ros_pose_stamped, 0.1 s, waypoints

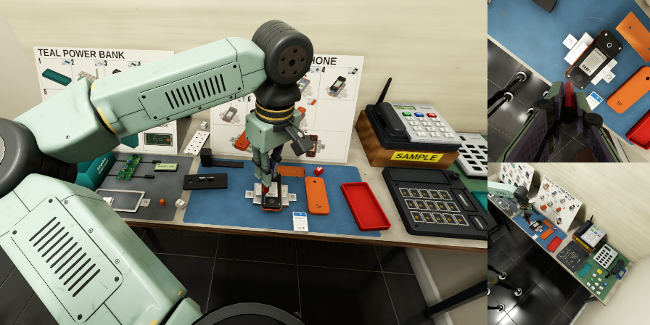R 579 -23 947, 0 0 -100, 63 -77 0, 12. Base. Head 4 45. Camera 237 5 1319, 70 5 -71, 6 -100 0
pose: {position: {x: 0.5786, y: -0.0232, z: 0.9472}, orientation: {x: -0.942, y: -0.336, z: 0.001, w: 0.000}}
gripper: {position: 0.0124}
base: {forward: 0.0000, left: 0.0000, turn_left: 0.000}
head: {pan: 0.065, tilt: 0.789}

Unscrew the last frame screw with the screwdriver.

pose: {position: {x: 0.5784, y: -0.0242, z: 0.9473}, orientation: {x: -1.000, y: 0.021, z: 0.001, w: 0.001}}
gripper: {position: 0.0000}
base: {forward: 0.0007, left: 0.0001, turn_left: 0.000}
head: {pan: 0.062, tilt: 0.789}
